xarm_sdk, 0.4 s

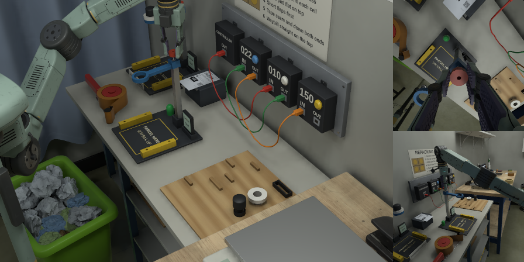R 790 -93 301, 0 -1 -100, 40 -92 1, 28. Camera -363 -1208 1165, 60 54 -60, 64 -77 -6
arm.set_servo_cartesian([790.3, -92.7, 300.9, 179.6, 0.0, 23.3])
arm.set_gripper_position(197)

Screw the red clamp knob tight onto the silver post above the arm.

arm.set_servo_cartesian([790.3, -93.0, 291.9, 179.6, 0.0, 23.3])
arm.set_gripper_position(173)
